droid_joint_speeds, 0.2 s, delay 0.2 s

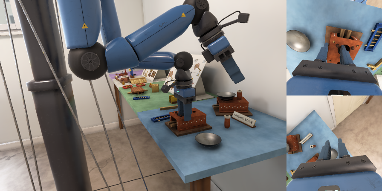R joints -14 -8 124 -16 -89 -150, 466 -187 256, 48 -17 -86, -34 -94 0, 26. L joints -35 0 87 0 -87 45, 371 16 68, 0 0 -100, -17 98 0, 39. Torso joints 845. Base. Camera 154 -698 376, 7 96 -27, 99 -10 -9

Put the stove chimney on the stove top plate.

[0.00, 0.00, 0.00, 0.00, 0.00, 0.00, 0.72, 0.00, -0.02, 0.13, 0.00, -0.11, 0.00, 0.50, 0.000, 0.000, 0.000, 0.00]
